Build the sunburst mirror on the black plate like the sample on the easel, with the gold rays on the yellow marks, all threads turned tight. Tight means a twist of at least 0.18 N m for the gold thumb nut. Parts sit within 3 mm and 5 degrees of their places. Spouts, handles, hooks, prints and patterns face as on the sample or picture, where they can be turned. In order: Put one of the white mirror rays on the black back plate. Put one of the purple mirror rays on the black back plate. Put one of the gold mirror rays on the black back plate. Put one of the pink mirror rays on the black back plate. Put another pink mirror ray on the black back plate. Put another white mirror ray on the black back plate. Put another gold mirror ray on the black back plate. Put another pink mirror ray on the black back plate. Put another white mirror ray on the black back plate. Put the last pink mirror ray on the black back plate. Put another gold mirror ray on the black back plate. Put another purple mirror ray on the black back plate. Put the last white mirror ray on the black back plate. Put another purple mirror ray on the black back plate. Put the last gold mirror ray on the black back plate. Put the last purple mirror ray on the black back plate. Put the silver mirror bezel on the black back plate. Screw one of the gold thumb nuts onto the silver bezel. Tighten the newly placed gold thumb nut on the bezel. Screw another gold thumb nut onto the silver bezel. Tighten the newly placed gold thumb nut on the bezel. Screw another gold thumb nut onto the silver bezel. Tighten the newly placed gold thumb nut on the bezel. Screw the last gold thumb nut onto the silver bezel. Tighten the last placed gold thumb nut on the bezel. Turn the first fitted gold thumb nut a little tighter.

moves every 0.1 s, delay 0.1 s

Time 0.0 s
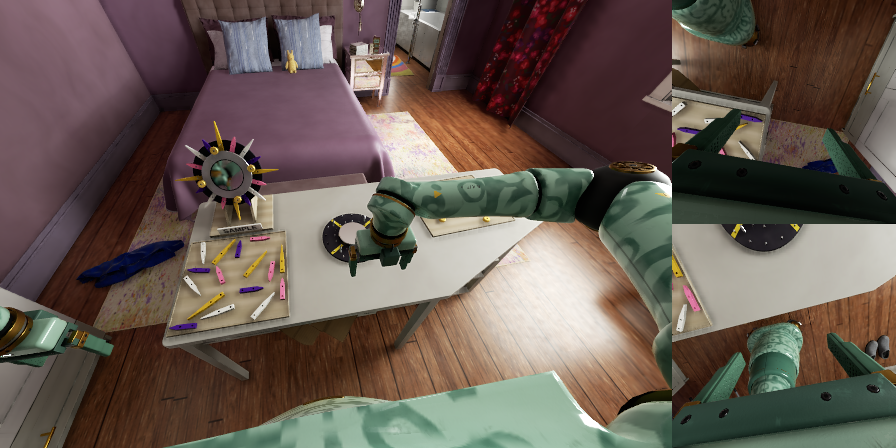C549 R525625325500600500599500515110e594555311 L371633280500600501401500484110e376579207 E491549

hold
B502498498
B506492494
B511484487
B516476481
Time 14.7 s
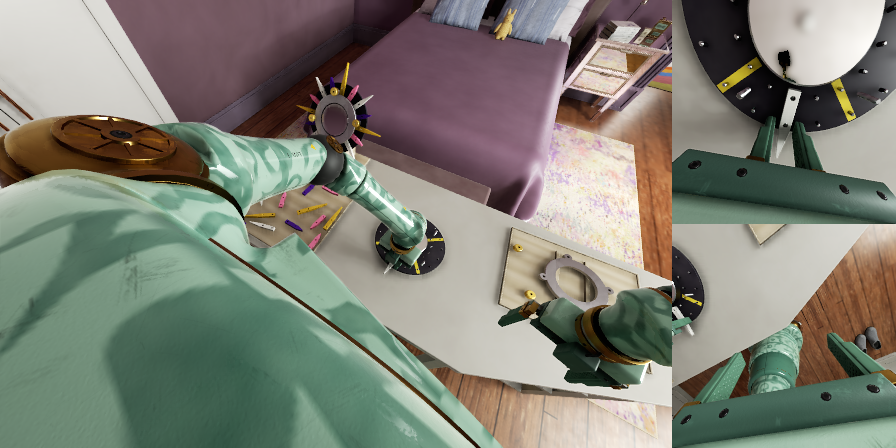C557 R591623265500600500567500426110e618553199 L546681331500600501576500435024e492578337 E548557

hold
L500497500
L500492500
L498482501500499500500
L495472502500496500500e492479517
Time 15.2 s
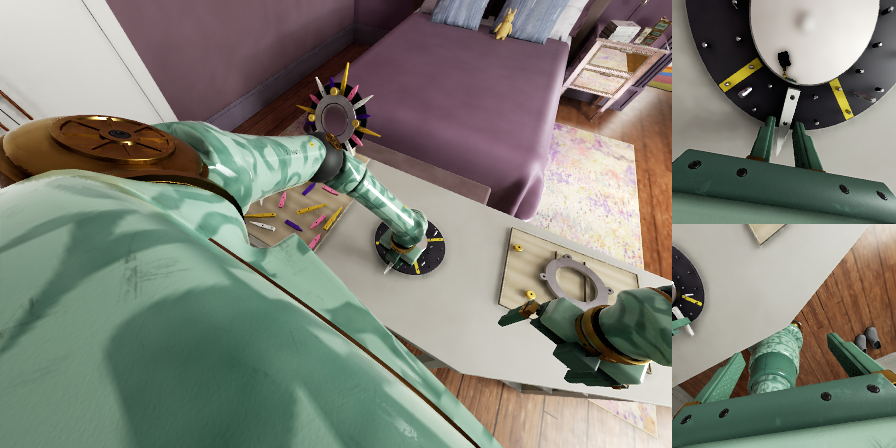C557 R591623264500600500567500426110e618553199 L545677331500600501576500435024e491575340 E548557

L487470506500489500500
L475477510500481500500
L463487515499474500500
L453495520499471500500
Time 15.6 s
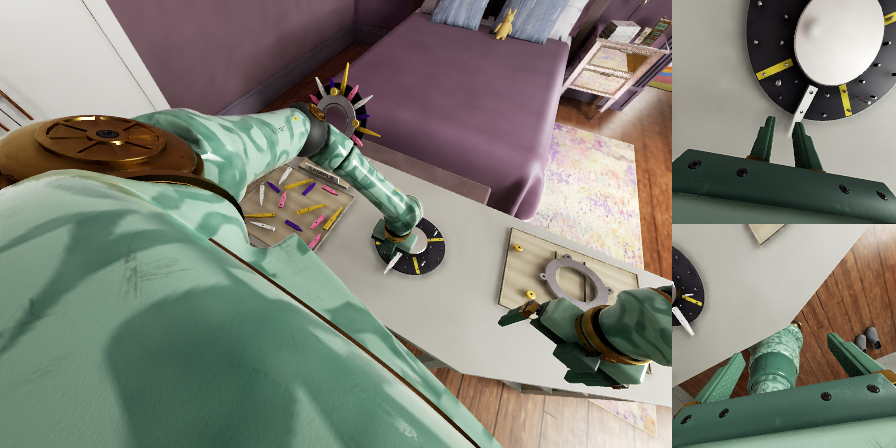C557 R591623265500600500567500426110e618553199 L535667336501600500590499457024e480567349 E548557

L448499523500470501500
L446500523500470501500
L445500523500471500500
L445500523500471500500
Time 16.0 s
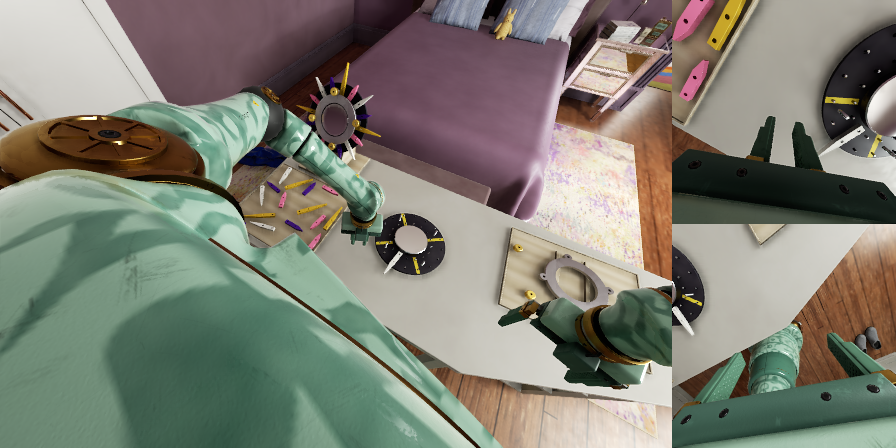C557 R591623264500600500567500426110e618553199 L512667345501600500600499502024e459563353 E548557

L445500523500470500500
L446501523500470501500e461487498
L446503523500471501500e465488496
L447506523500471500500e468491494
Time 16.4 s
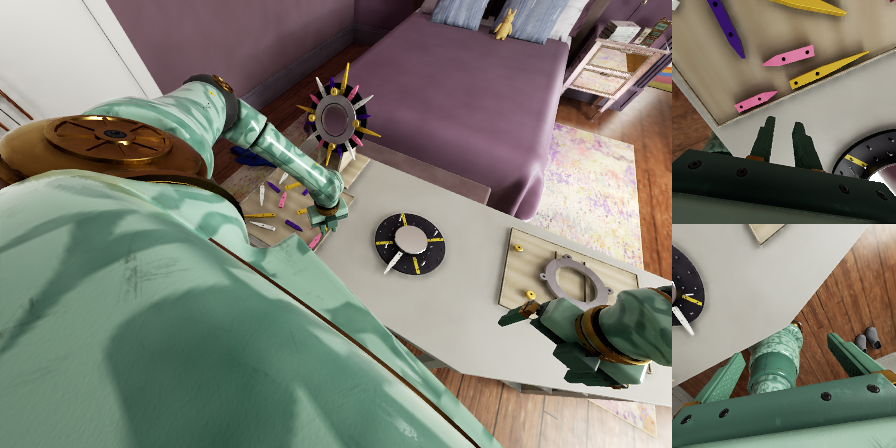C557 R591623265500600500567500426110e618553199 L488668356500600500589500546024e441559352 E548557

L450509521500471500500
L457511518500471500500
L468511513500475500500
L480507508500482500500
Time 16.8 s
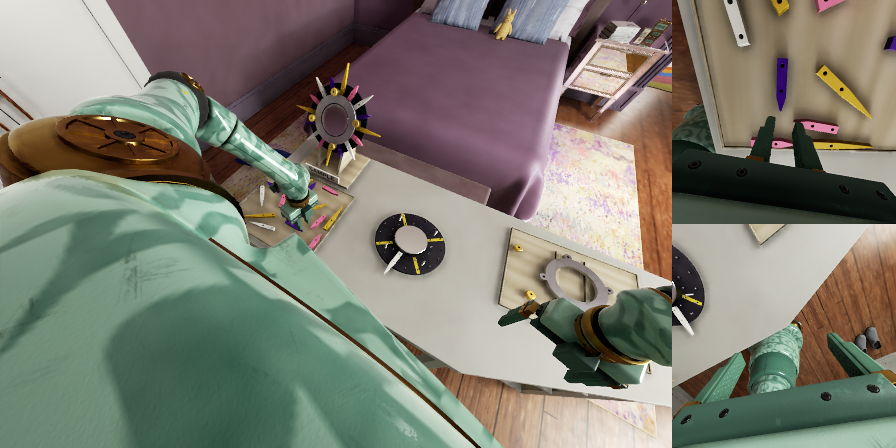C557 R591623265500600500567500426110e618553199 L470673363501600500562499578024e432557349 E548557

L489503505500490501500
hold
hold
L500500499
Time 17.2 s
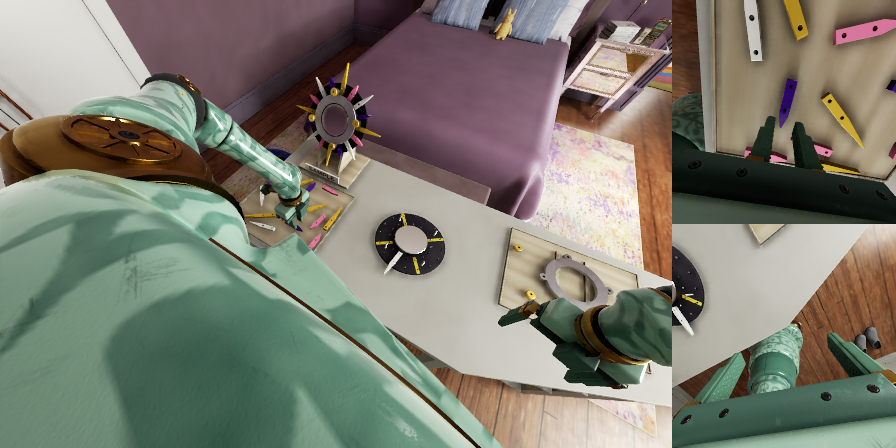C557 R591623265500600500567500426110e618553199 L467674365500600500555500584024e431558349 E548557

hold
L499502500
L498505501
L497508501
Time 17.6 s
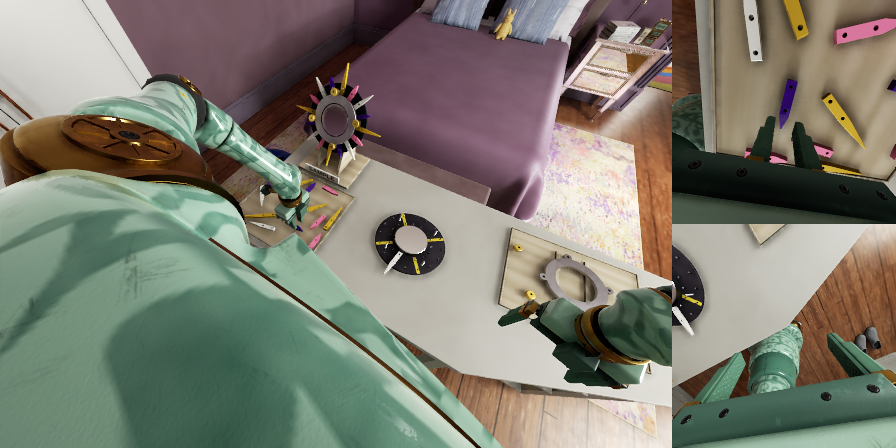C557 R591623265500600500567500426110e618553199 L466675365500600500555500584024e432558349 E548557

L497512501
L498514500
L498513500
L499509500
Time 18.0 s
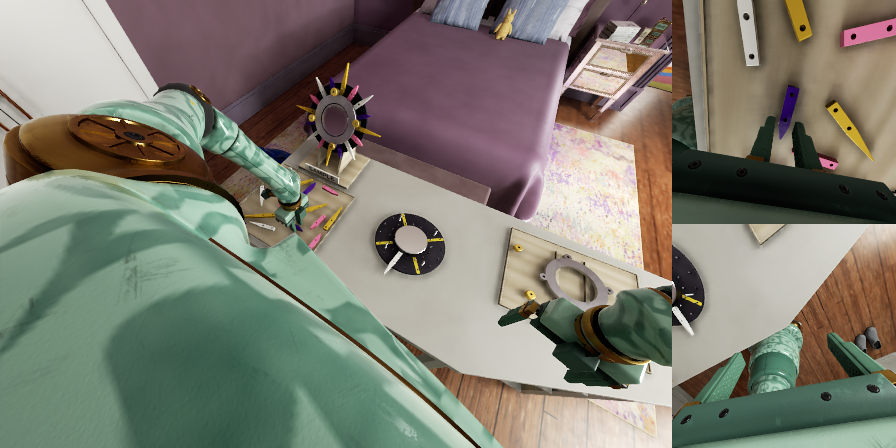C557 R591623265500600500567500426110e618553199 L465681365500600500555500583024e435562348 E548557

L500506500
L500503500
L500501500
hold
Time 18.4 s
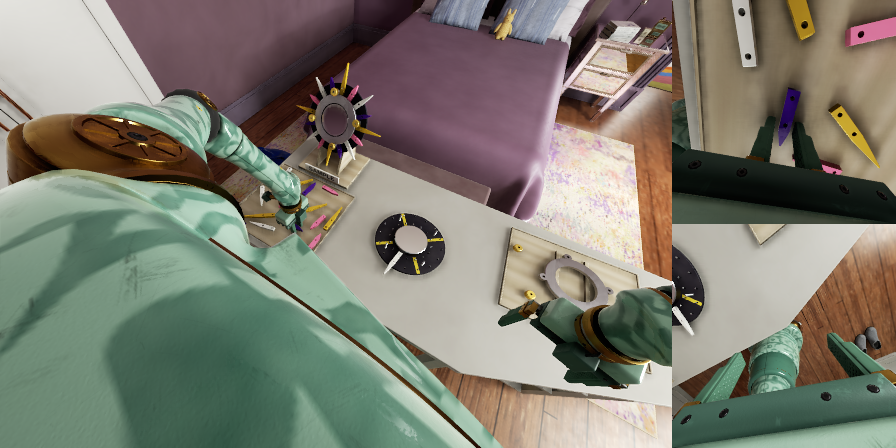C557 R591623265500600500567500426110e618553199 L465682365500600500555500584024e436564348 E548557

L500500500500500500476
hold
hold
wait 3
L500494499
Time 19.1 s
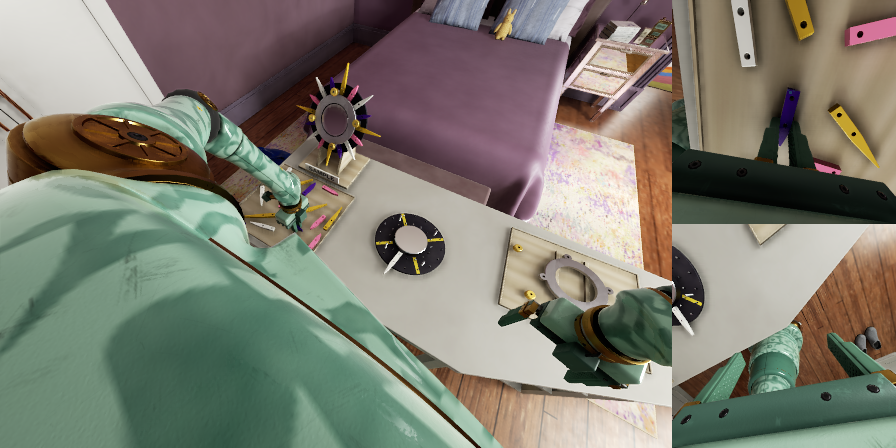C557 R591623265500600500567500426110e618553199 L465682365500600500555500584013e436564348 E548557

L501486499500501500500
L505475498500506500500
L512469496500513500500
L524472491500524500500
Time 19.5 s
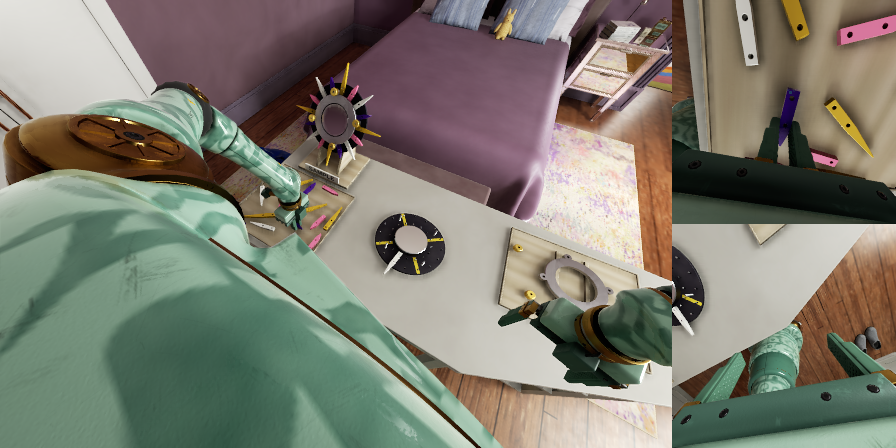C557 R591623265500600500567500426110e618553199 L467675365500600500560500580013e431557349 E548557

L535480487500533500500e510494506
L545490484500537500500e523502508
L551497483500538500500e532508508
L553500481499537500500
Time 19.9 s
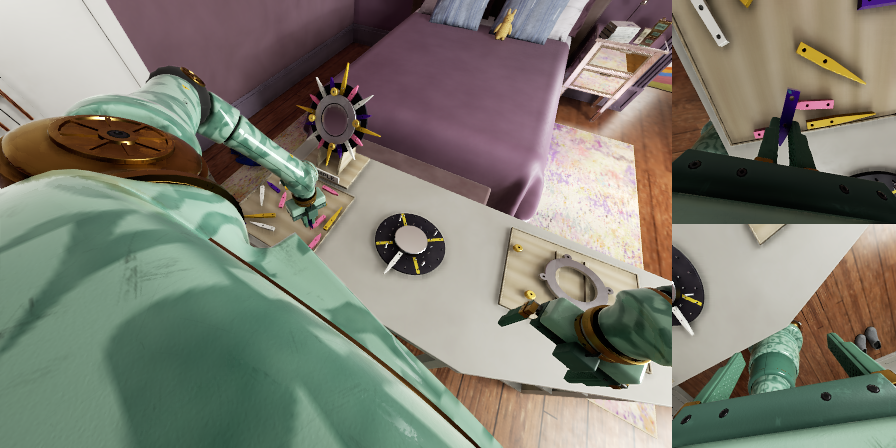C557 R591623265500600500567500426110e618553199 L483667359500600501591500541013e440558352 E548557

L553500481499537500500
L553499481500538499500
L553499481500537499500
L553500481500537500500
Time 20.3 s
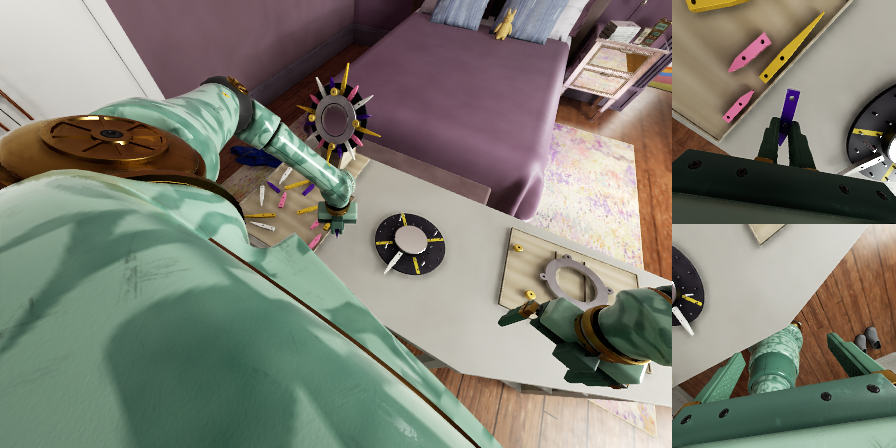C557 R591623265500600500567500426110e618553199 L507667351500600500599500485013e458562353 E548557

L552501481500538500500
L549503482500538499500
L545505484500537499500e543508489
L536507487500533500500
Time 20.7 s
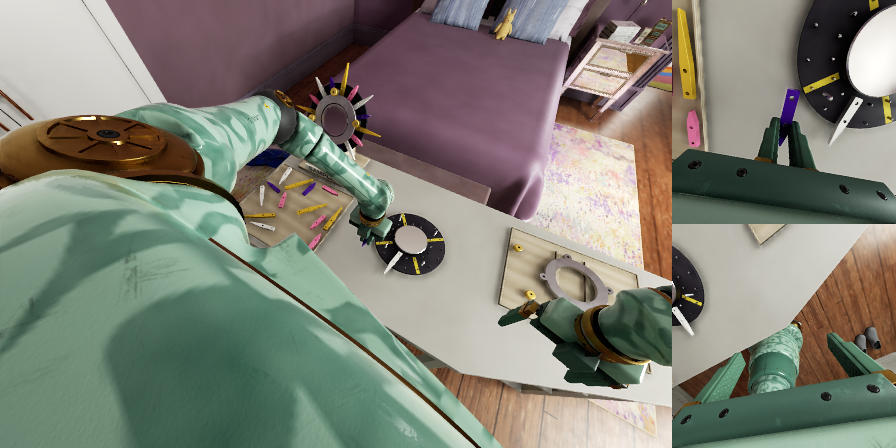C557 R591623265500600500567500426110e618553199 L529669343500600500574500433013e477567349 E548557

L526507491500529500500
L515506494500519499500
L506504498501509499500
hold
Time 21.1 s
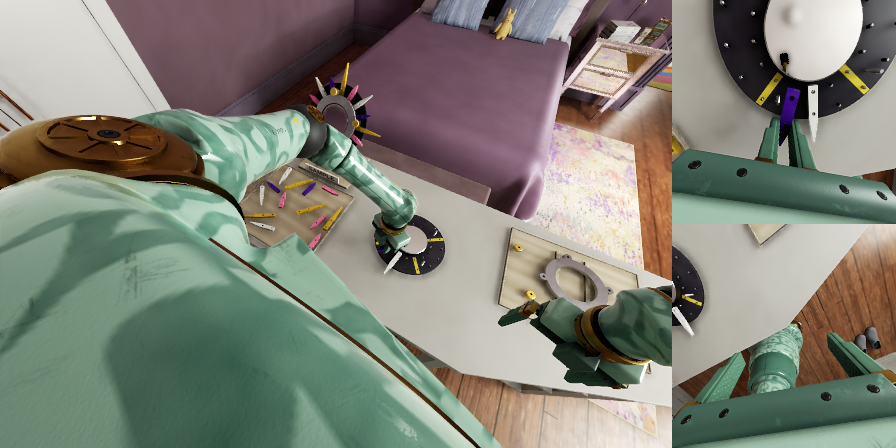C557 R591623265500600500567500426110e618553199 L539672340500600500546500411013e485570346 E548557

hold
hold
L499504499499500500500
L499508499
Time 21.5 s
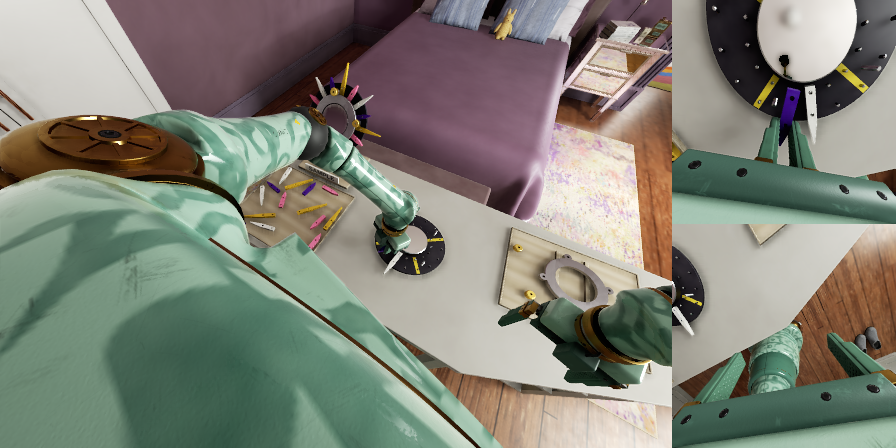C557 R591623265500600500567500426110e618553199 L539673340500600500545500411013e485570345 E548557

L499510500
L500511500500500500500
L500512499
L500511500
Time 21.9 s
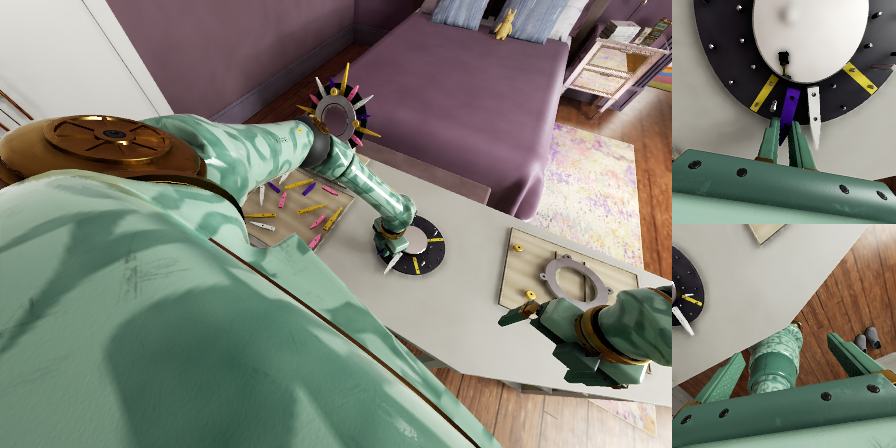C557 R591623265500600500567500426110e618553199 L539678340500600500545500411013e486574343 E548557

L499509500
L500506500
L500505500
L500503500
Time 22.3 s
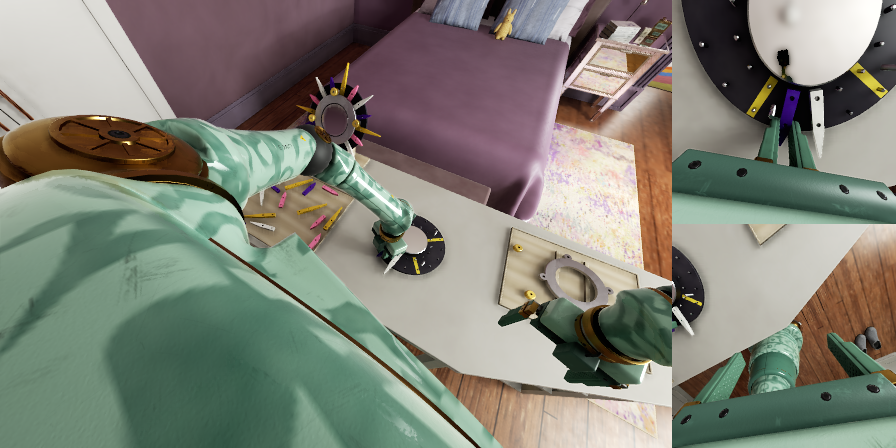C557 R591623265500600500567500426110e618553199 L539681340500600500545500411013e487576341 E548557

hold
L499501499
hold
hold
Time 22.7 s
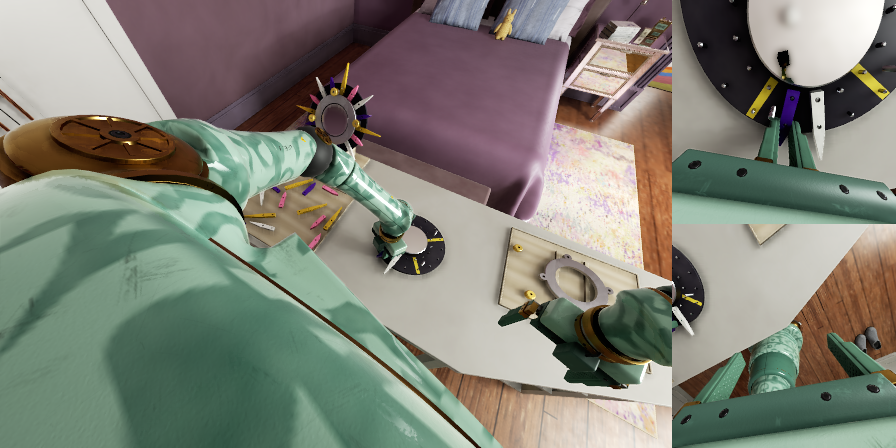C557 R591623265500600500567500426110e618553199 L539681340501600500545500411013e487576341 E548557

L499501499499500501511
hold
hold
hold
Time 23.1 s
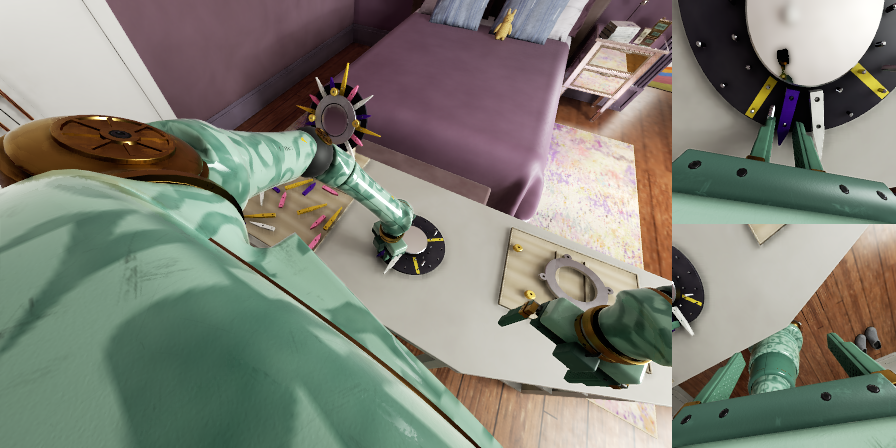C557 R591623265500600500567500426110e618553199 L539681340500600499545500411024e487576341 E548557

L499498500
L499492500
L499482501500498500500
L497472503500494500500
L492471507500485500500
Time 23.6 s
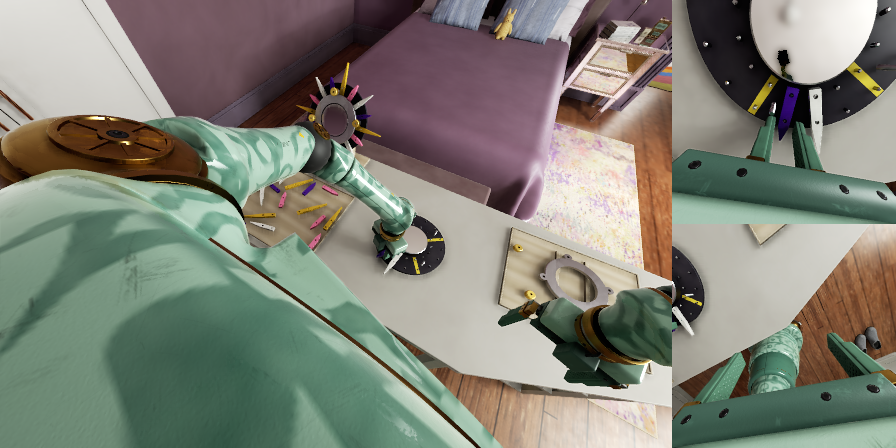C557 R591623265500600500567500426110e618553199 L539676340500600500547500412024e484571345 E548557

L485478511500473500500e484481515
L478487516500464501500
L472495521500460501500
L469499523500459500500
